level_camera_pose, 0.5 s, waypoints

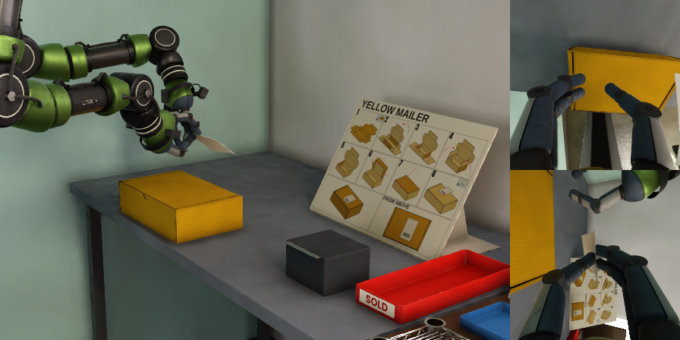R -139 380 1671, 50 25 83, 11 -97 22, 0, tips 0 -5 144, 12 6 146, -12 6 146. L -179 435 1819, 0 100 0, 58 0 -81, 28, tips 0 23 146, 12 -22 146, -12 -22 147. Base. Camera 1398, 0 27 96, 100 0 0
R465595668550525583511403522000t500500500i500500500m500500500 L455609705500600500558500419028t500500500i500500500m500500500 B500500500

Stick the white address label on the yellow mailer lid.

R452609673561515578516401506000t500517491i500483491m500483491
